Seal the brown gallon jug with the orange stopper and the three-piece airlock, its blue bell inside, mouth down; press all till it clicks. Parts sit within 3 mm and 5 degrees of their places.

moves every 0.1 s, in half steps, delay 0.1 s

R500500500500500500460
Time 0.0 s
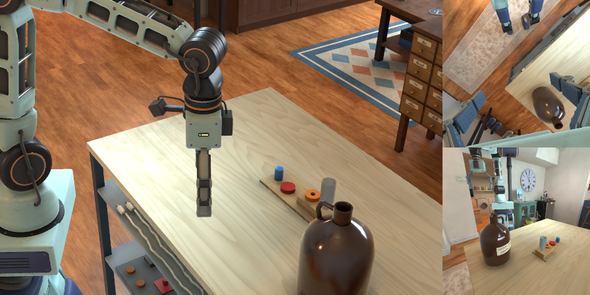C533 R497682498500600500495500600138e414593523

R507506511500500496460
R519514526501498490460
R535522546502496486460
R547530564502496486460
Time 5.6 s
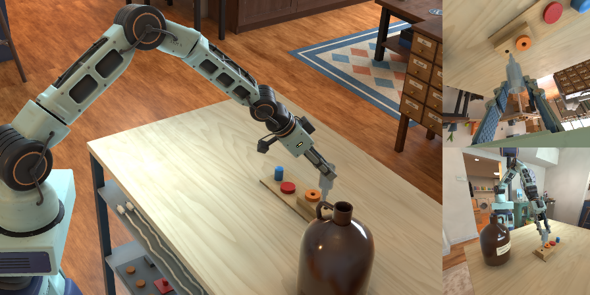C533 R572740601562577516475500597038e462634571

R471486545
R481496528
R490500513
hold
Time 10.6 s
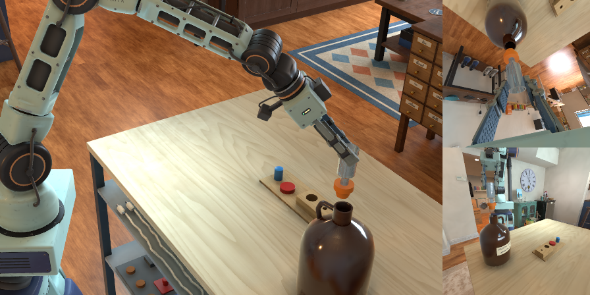C533 R568680531565576503495501600036e439602542

hold
R504506500
R510516503
R510530503
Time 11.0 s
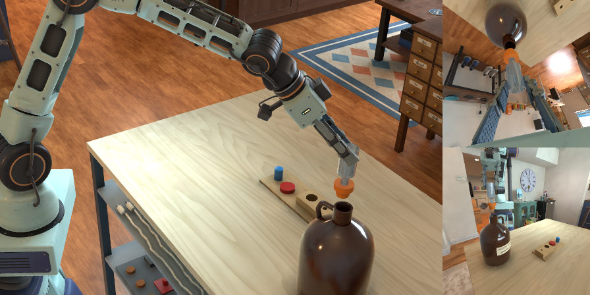C533 R569681531565576503495501600036e441603542

R506540501
R502536498
R500524500
R498518500
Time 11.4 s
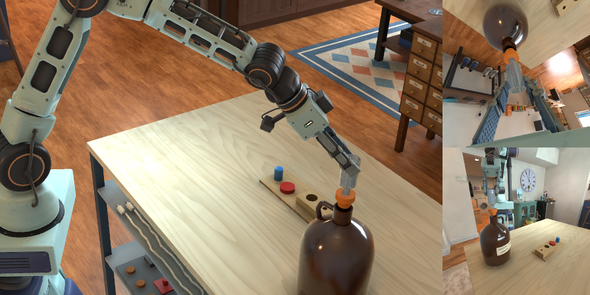C533 R570689531565576503495501600036e444604542

R498520500
R500520500
R500520500
R498520500
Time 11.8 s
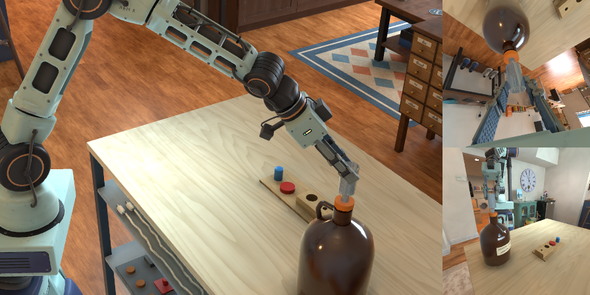C533 R570693532565576503495501600036e445605542

R498524500
R498532500
R498540502
R500540502
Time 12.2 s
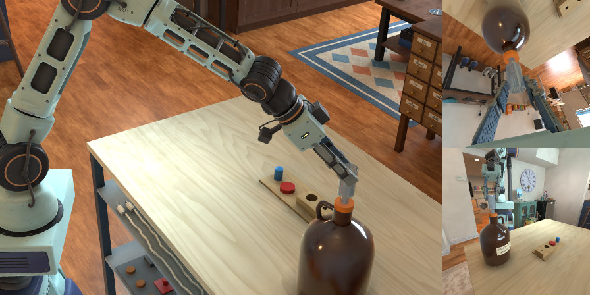C533 R569693531566575503495501600037e445604541

R500540502e512512516
Re512512516
hold
R500538502
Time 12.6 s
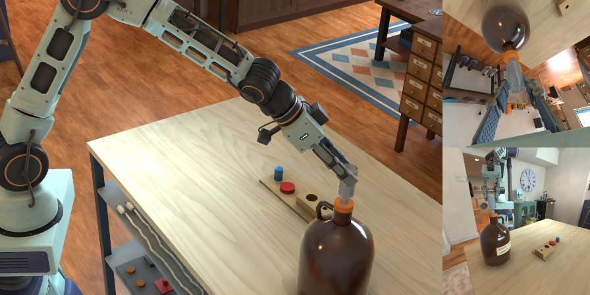C533 R569693531567574503495501600036e445605542

R502524500
R502512500497500508517
R502508500
hold
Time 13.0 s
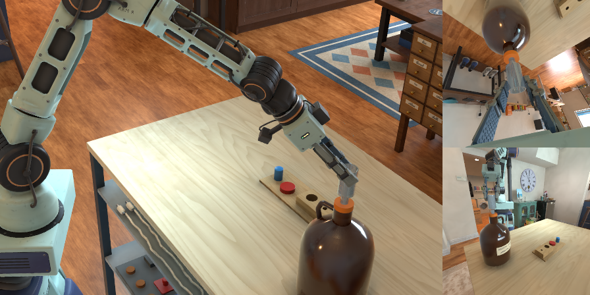C533 R569695531565576503495501600044e445605543

hold
R496496500
R484482498
R468464500
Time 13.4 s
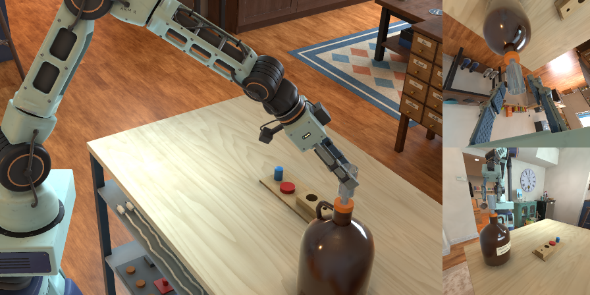C533 R568693531565576502495502600054e443604543

R449446508502496500500
R435444521502492500494
R438468545500492500500
R445496572500490502500
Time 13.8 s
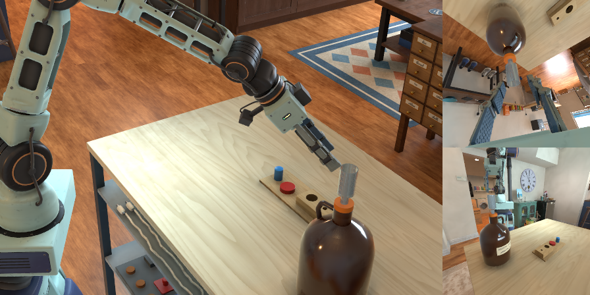C533 R557683534565576505491501600049e432599540

R459524590500490502500
R469542593500492502500
R477554592500492500500
R483558595500490500500
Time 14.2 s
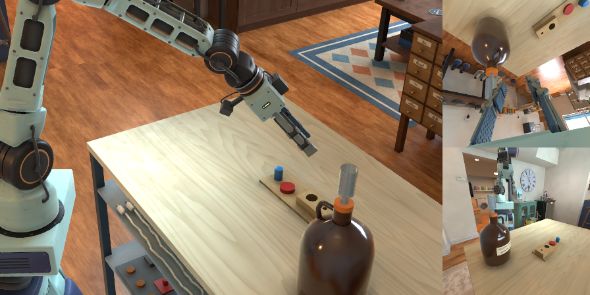C533 R548691556564576510484501599048e425598543

R487562593500490500500
R490564587500490500500
R492568588502490502500
R494566586502490502500
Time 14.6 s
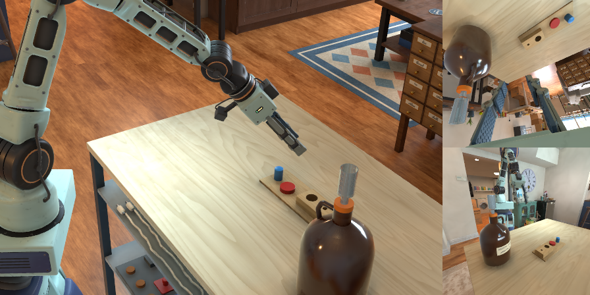C533 R546705576563577514477501597048e431602552

R494568586500490500500
R496568588500490498500
R496568586502490500500
R499570582502490500500
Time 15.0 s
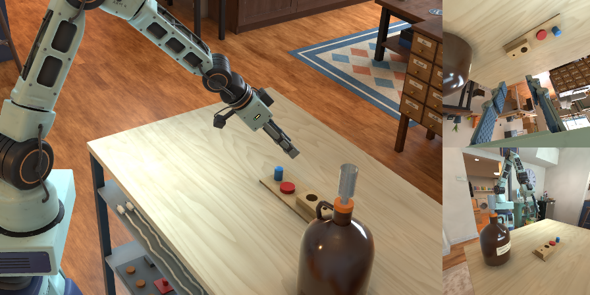C533 R545720595561577519470501595048e438609562

R499572582500488500500
R498572584500490500500
R498570584502490500500
R498572584502490498500
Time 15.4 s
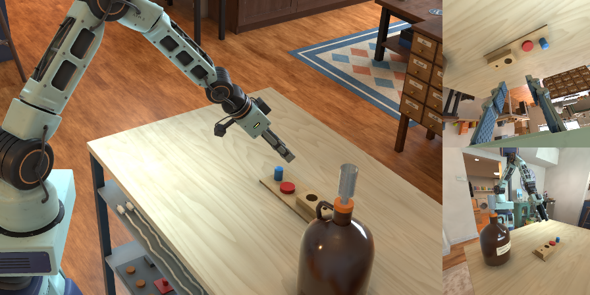C533 R544736614559577523463501593048e446620572

R501572583500490498500
R497572582500490500500
R495568576502490500500
R496558566502490498500
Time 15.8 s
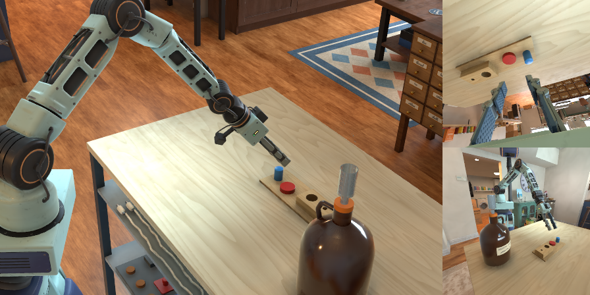C533 R544751629558577527457501590048e449631581

R496542550500488498500
R496528534500490500500
R498512514502494500500
hold
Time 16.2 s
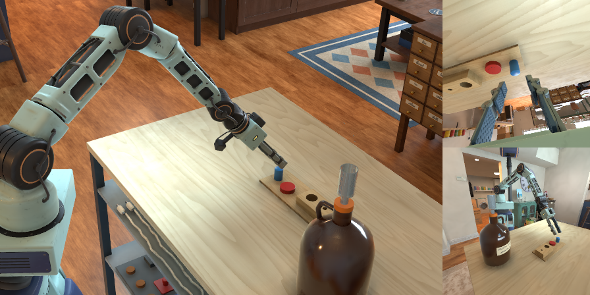C533 R543759639556577531451500587048e453641585

hold
hold
R504512502
R508524503
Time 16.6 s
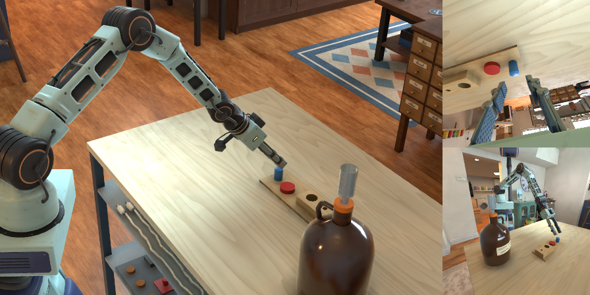C533 R543759639556576532451500587048e454640585

R509530505
R511524505
R507520505
R506514505
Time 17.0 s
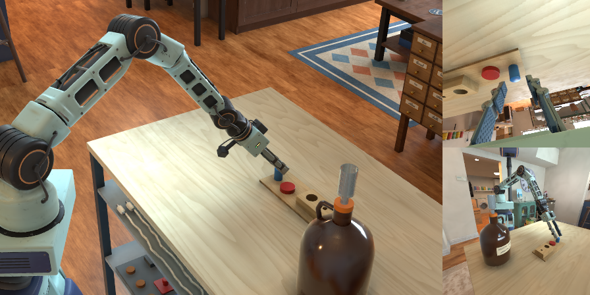C533 R546765640556576532451500587048e457647586

hold
hold
R500500500500500500460
R500500500500500500460
